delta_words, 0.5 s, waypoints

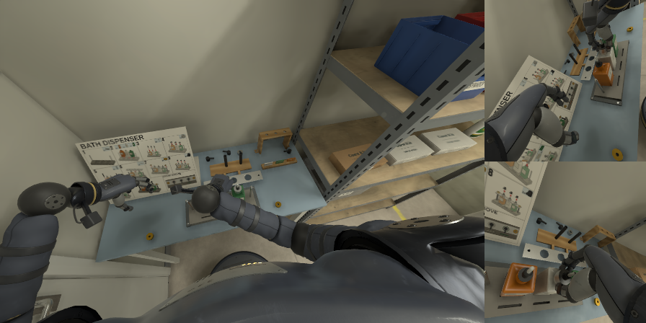R -89 596 269, 0 100 0, 20 0 98, 24, tips 16 27 124, 24 66 125, 6 66 125, -10 43 56, -22 42 51. L -350 524 215, 0 100 0, -52 0 -85, 62, tips 15 -8 125, 24 -85 125, 6 -85 125, -10 -40 66, -21 -39 60. Base. Camera 739, 0 82 58, 100 0 0

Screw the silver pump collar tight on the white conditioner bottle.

R right 1 tipaway 0 close 15t502515496i499493498m500494498r500501500l500500500 L right 2 up 1 tipaway 0 open 1t500500500i500499500m500500500r500500499l500500500 B500500500
